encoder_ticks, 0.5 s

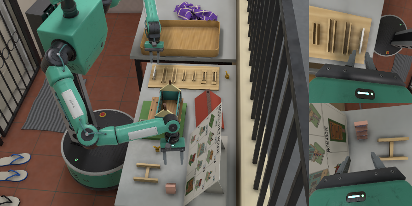R joints 55 40 -59 78 -138 95 101, 693 -387 92, 12 -34 -93, -95 -32 0, 66. L joints 61 77 -93 135 -112 56 -18, 358 269 88, 5 -30 -95, -98 -20 1, 28. Torso joints 661. Base. Camera 1069 -1310 1595, -29 61 -74, 94 34 -8
2679,2499,1378,2938,480,3134,3196,66,2739,2921,986,3584,771,2685,1838,28,661,0,0,2048

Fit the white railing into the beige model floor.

2679,2499,1378,2939,480,3134,3197,66,2732,2914,983,3581,754,2680,1847,28,661,0,0,2048
